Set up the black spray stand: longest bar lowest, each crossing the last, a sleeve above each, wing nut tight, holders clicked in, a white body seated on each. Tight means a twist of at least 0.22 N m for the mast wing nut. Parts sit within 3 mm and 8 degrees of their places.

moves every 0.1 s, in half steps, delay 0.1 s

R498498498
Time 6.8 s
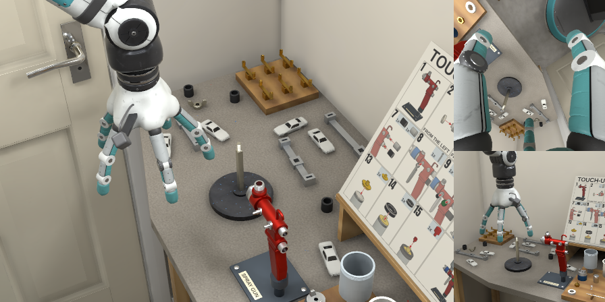C541 R461694470500600500460500592158t500410647i585472647m553573647r447573647l415472647e382569453

Ri502499499l498499499
Ri510497495l490497495
Ri519494489l481494489
Ri518494489l482494489
Ri516495489l484495489
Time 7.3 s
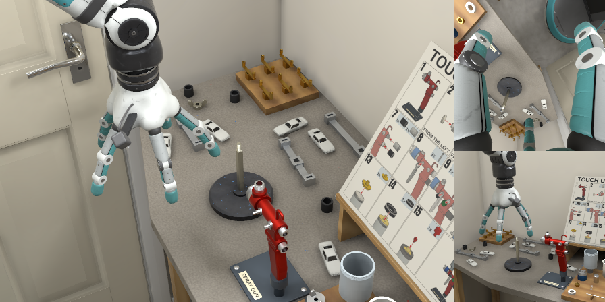C541 R461694470500600500460500592158t500410647i601467638m553573647r447573647l399467638e382569453

Ri512496491l488496491
hold
hold
hold
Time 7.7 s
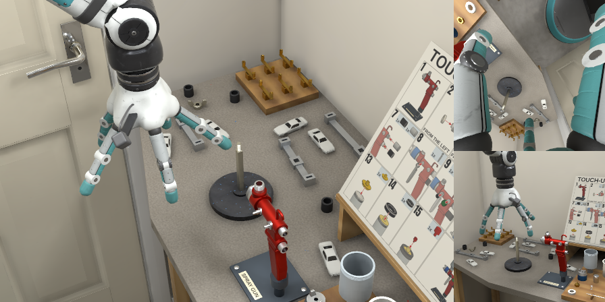C541 R461694470500600500460500592158t500410647i613463629m553573647r447573647l387463629e382569453

R492502502500504500500t500504500m498497500r502497500
R485504511500508500500t500507500m496494500r504494500
R473508520500518500500t500510500m494492500r506492500
R463514528500530500500t500510500m494492500r506492500
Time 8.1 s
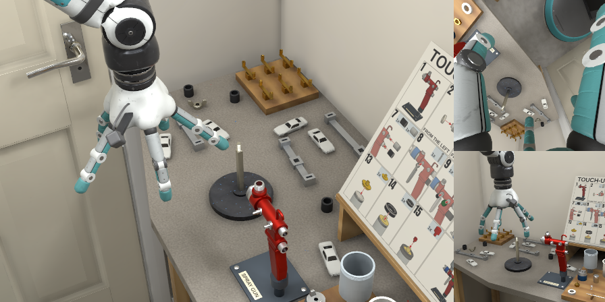C541 R458695472500600500467500594149t500417647i613463629m548567647r452567647l387463629e381568453

R462516532502534500500t500509500m494492500r506492500
R462514530502532500500t500507500m494492500r506492500
R471510522500524500500t500505500m494491500r506491500
R481506513500512500500t500505500m494491500r506491500
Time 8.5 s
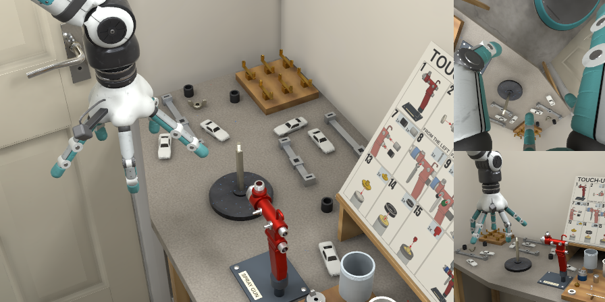C541 R451698479500600500489500599125t500428647i613463629m541556647r459556647l387463629e379568455

R490502505t500506500m494491500r506491500
R496498500502502500500t500507500m493491500r507491500
Rt500508500m493491500r507491500
R500498496500500500500t500508500m493491500r507491500
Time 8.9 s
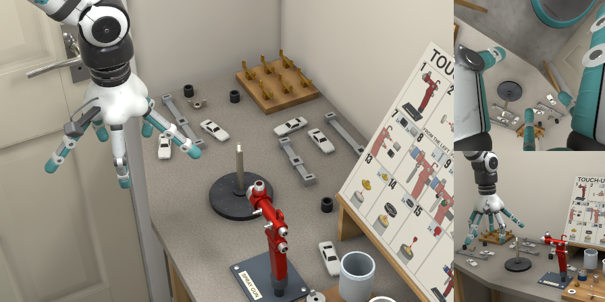C541 R449699480500600500492500600105t500435647i613463629m534547647r466547647l387463629e378567455

Rt500508500m493491500r507491500
Rt500508500m493491500r507491500
Rt500509500m493490500r507490500
R498498498t500510500m493490500r507490500 B504501500
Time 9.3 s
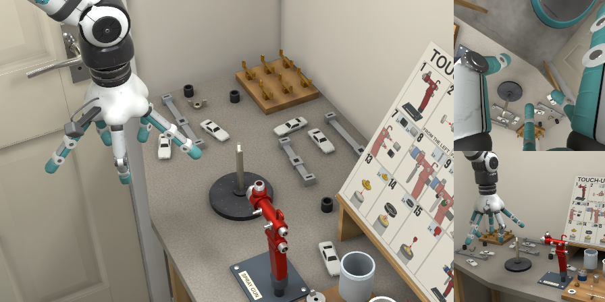C541 R450699480500600500491500600077t500446647i613463629m525535647r475535647l387463629e378567455

Rt500510500m493490500r507490500 B512502500
Rt500510500m493491500r507491500 B521504500
R504502502t500511499m493491499r507491499 B529505500
Rt500511499m496495499r504495499 B536507500
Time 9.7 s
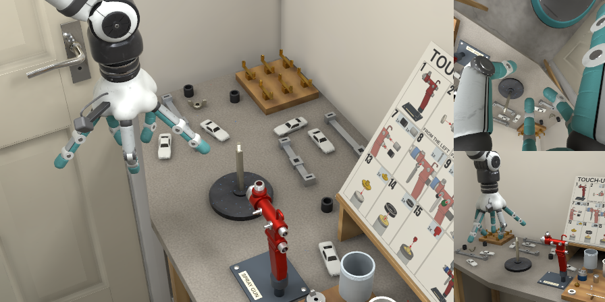C541 R456698484500600500491500600049t500459647i613463629m517524647r483524647l387463629e385567460

Rt500511500m497496500r503496500 B542508500
Rt500511500m499498500r501498500 B546508500
Rt500502499m499498499r501498499 B548509500
Rt500507496i498501502m495493496r505493496l502501502 B549509500
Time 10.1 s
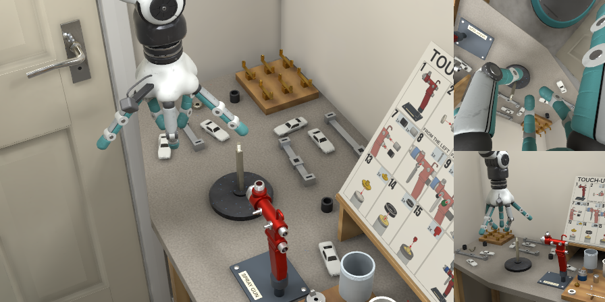C541 R473699496500600500491500600035t500472646i613463629m514520647r486520647l387463629e402567471

Rt500502500i500501500m500499500r500499500l500500499 B547509500
Ri500500499m501501501r499501501l500500499 B544508500
Rt500500502i501499499l499500499 B540507500
Rt500501500i501499499m499499500r501499500 B534506500
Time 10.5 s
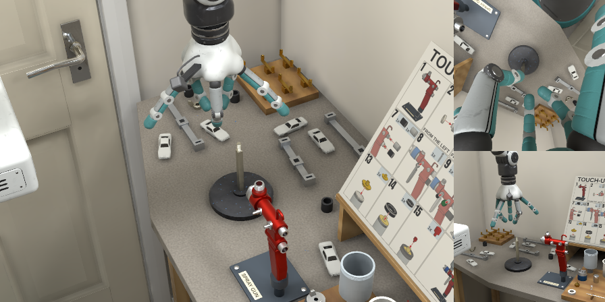C541 R490699507500600500491500600032t500474646i612464629m514519646r486519646l388464629e418567482

Rt500508496i497501503m495493496r505493496l501500502 B526505500
Rt500502500i499500501m501501500r499501500l500500501 B517503500
Rt500502499m499499499r501499499l501500501 B508501500
Rt500505498i499500501m498497498r502497498l504501503
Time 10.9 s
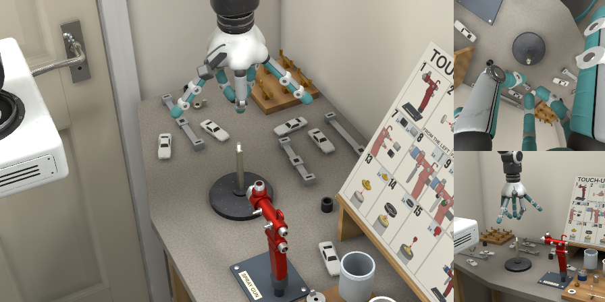C541 R496699512500600500491500600026t500478645i611464631m512517645r488517645l388464630e425567487

Rt500498502i502500498m502503502r498503502l499500499
hold
Rl494498494
Ri504499497l496499496
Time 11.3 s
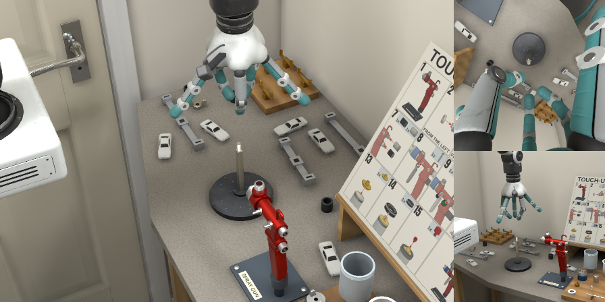C541 R496699512500600500491500600031t500476647i610464632m514519647r486519647l390464632e425567487

hold
Ri502499498l496499496
hold
hold
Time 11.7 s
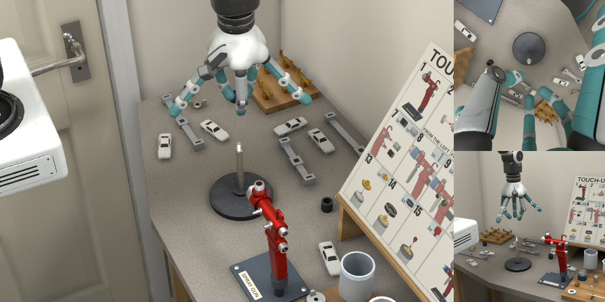C541 R496699512500600500491500600032t500476647i613463629m514519647r486519647l389464631e425567487

Rl497499497
R498504498e500506500
R498518498e500520500
R498536498e502536500
R498546498l498499498e504544502
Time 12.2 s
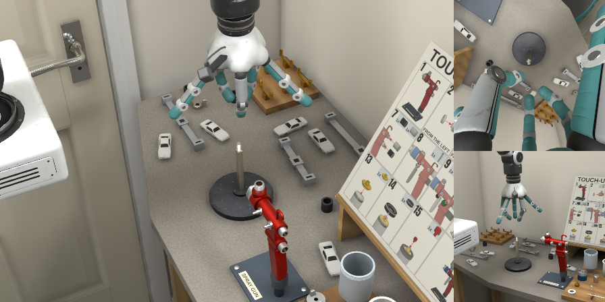C541 R496702512500600500491500600032t500476647i613463629m514519647r486519647l388464630e425572487

R498548496e506544502
R500542496e502540500
R498534498l500500499e498540498
R498522498e492534496
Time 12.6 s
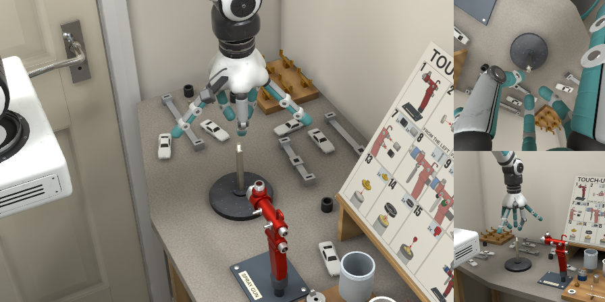C541 R496712512500600500491500600032t500476647i613463629m514519647r486519647l387463629e426581487

hold
hold
Rl498499498
Rl498499498
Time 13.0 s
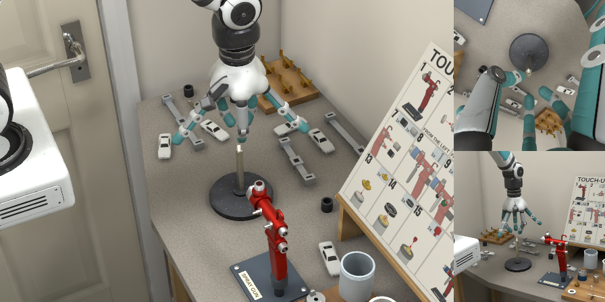C541 R496714512500600500491500600032t500476647i613463629m514519647r486519647l391465633e425583487

hold
R498500498l496499496
R496504496
R496506494
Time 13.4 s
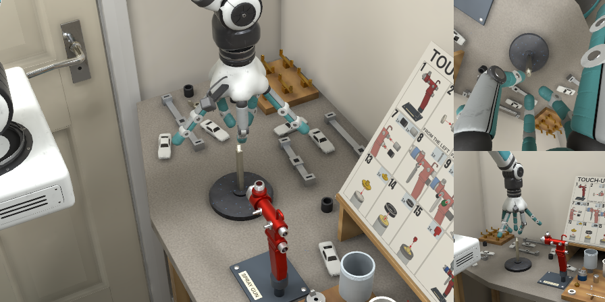C541 R496715512500600500491500600032t500476647i613463629m514519647r486519647l391465633e425583487

R496508492
R494506492
hold
hold
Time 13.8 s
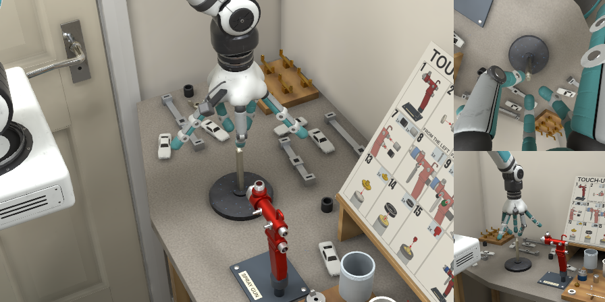C541 R495716511500600500491500600032t500476647i613463629m514519647r486519647l391465633e425583487

hold
hold
hold
R498498496
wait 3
R498506498500498500500
R500516496
R500534496500496500500
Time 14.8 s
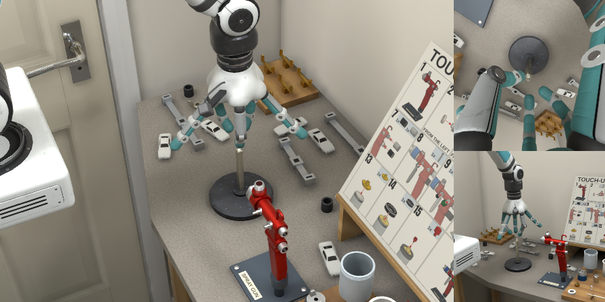C541 R495717510500600500491500600032t500476647i613463629m514519647r486519647l391465633e427583487

R500550498
R498562498
R498570498
R498566498
